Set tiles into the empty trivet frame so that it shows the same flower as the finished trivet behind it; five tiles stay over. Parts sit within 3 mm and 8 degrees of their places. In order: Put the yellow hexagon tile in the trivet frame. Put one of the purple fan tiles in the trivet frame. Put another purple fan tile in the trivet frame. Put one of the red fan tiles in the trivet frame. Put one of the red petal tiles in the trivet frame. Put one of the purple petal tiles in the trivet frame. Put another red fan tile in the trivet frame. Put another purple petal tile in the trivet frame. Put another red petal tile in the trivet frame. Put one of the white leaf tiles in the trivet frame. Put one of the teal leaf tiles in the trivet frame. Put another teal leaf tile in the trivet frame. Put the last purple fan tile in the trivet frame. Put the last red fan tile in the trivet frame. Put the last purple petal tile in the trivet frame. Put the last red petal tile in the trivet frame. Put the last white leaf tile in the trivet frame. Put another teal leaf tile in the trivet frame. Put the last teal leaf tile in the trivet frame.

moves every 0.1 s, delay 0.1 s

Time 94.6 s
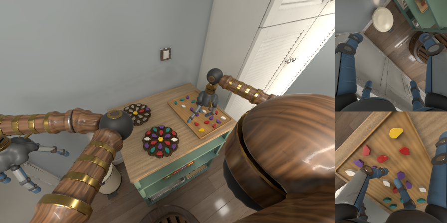C546 R567662401500600500436500577030t500475679i645500659m500524679r354500657e637599322 L353648307500600500585500553196t500610679i610500679m500390679r390500679e455588316 E468546

R527505495500497500500
R514502497
R505500499
R501499499500500499500
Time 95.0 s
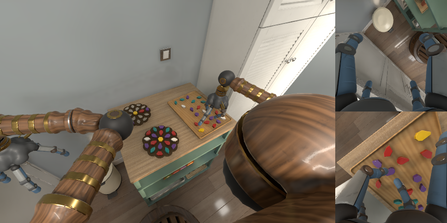C546 R576664400499600500433499575030t500475679i645500659m500524679r354500657e640600316 L353648307500600500585500553196t500610679i610500679m500390679r390500679e455588316 E468546

hold
hold
hold
R499505498500503500500
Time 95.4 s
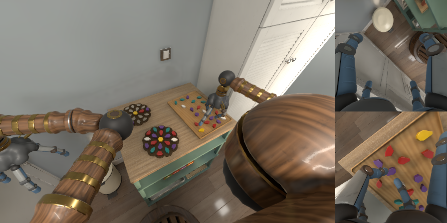C546 R577664400500600500433500575030t500475679i645500659m500524679r354500657e640600316 L353648307500600500585500553196t500610679i610500679m500390679r390500679e455588316 E468546

R497511497500505500500
R497513497500504500500
R499511498
R500507499
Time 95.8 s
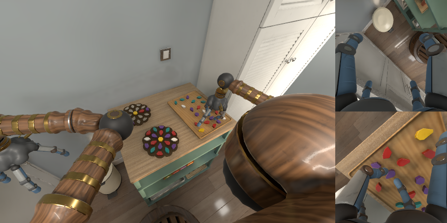C546 R576669399500600500437500578030t500475679i645500659m500524679r354500657e639603316 L353648307500600500585500553196t500610679i610500679m500390679r390500679e455588316 E468546

R500503499
hold
hold
hold
